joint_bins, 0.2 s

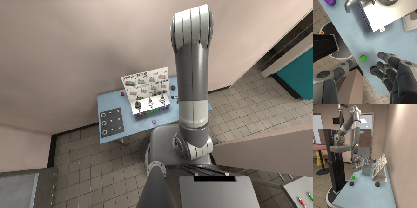R joints -18 36 -29 140 60 21 -62, 386 -58 129, -1 0 -100, 97 -23 -1, 67, tips 0 -46 176, 30 44 178, 0 44 178, -30 44 178. Torso joints 884. Base. Head 0 63. Camera 3 156 945, 45 0 -89, -1 -100 0

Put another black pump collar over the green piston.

139 127 136 127 127 123 108 112 128 128 128 128 128 128 128 128 128 128 128 128 128 128 128 128 128 128
